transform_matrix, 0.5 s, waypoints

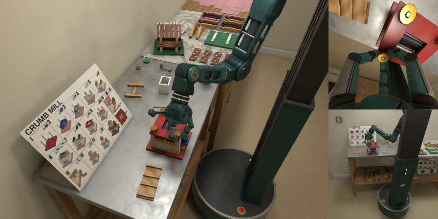R 282 385 992, 0 -1 -100, -4 -100 1, 21, tips 0 -19 152, 16 9 152, -16 9 152. Base. Camera 89 965 1700, 28 -67 -69, -92 -39 0
matrix: 0.999 -0.036 0.000 0.282 -0.036 -0.999 -0.010 0.385 0.001 0.010 -1.000 0.992; gripper: 0.021; thumb: 0.000 -0.019 0.152; index: 0.016 0.009 0.152; middle: -0.016 0.009 0.152
base: 0.000 0.000 0.000

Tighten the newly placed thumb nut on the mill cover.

matrix: 1.000 -0.003 0.004 0.281 -0.003 -1.000 0.004 0.386 0.004 -0.004 -1.000 0.994; gripper: 0.025; thumb: 0.000 -0.021 0.153; index: 0.018 0.011 0.152; middle: -0.018 0.011 0.152
